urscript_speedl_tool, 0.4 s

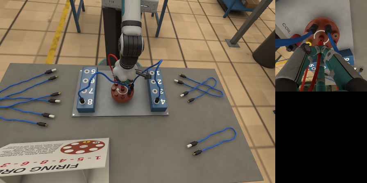R -2 584 423, -8 99 11, -95 -4 -31, 3, tips 0 -10 146, 7 -3 150, 3 7 151, -8 9 146, -13 -5 147. Base. Camera 1537, 10 84 54, 99 -12 0

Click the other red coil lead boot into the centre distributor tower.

speedl(in_tool([0.004, -0.008, 0.018, 0.00, 0.00, 0.00]), a=5)
rq_move(255)
set_thumb([0.000, -0.011, 0.007])
set_index([0.020, -0.007, 0.018])
set_middle([0.013, 0.017, 0.014])
set_ring([-0.008, 0.012, 0.011])
set_little([-0.020, -0.007, 0.015])
set_base([0.000, 0.000, 0.000])
